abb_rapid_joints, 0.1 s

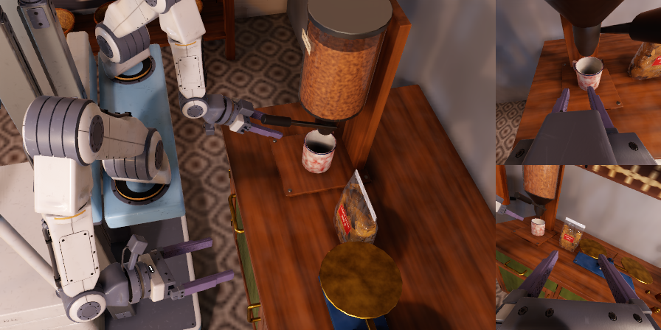R joints 108 26 133 55 85 3, 409 -430 1081, 93 23 -28, 30 -92 24, 80. L joints -56 34 144 54 -56 -1, 625 -36 955, 83 -3 -56, -4 -100 0, 36. Torso joints 730. Camera 381 -838 1938, 12 58 -81, 98 -20 1
T_ROB_R: MoveAbsJ [108.0,26.3,132.6,54.9,85.3,3.3], vmax, fine, tool0;
T_ROB_R: g_MoveTo 80.0;
T_ROB_L: MoveAbsJ [-56.0,34.4,144.4,54.3,-55.6,-1.2], vmax, fine, tool0;
T_ROB_L: g_MoveTo 35.6;
Set_torso [729.7];

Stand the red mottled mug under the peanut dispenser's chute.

Stop;
